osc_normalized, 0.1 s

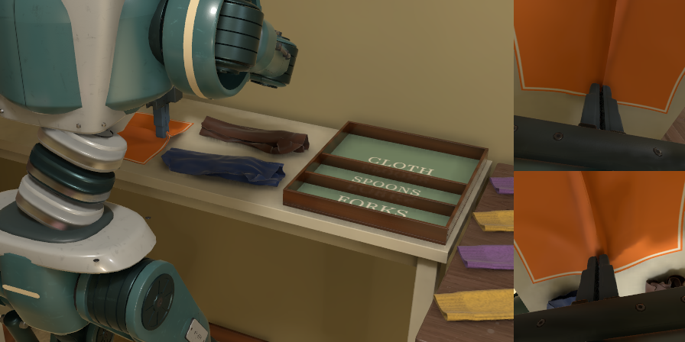R 430 93 26, 0 0 -100, 100 -3 1, 2. L 434 298 25, -1 0 -100, -100 3 1, 3. Base. Camera -886 -650 719, 82 33 -46, 38 -93 1

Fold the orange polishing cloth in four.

[-0.001, 0.002, 0.062, 0.000, 0.000, 0.000, 0.92, 0.002, -0.001, 0.067, 0.000, 0.000, 0.000, 0.92, 0.000, 0.000, 0.000]
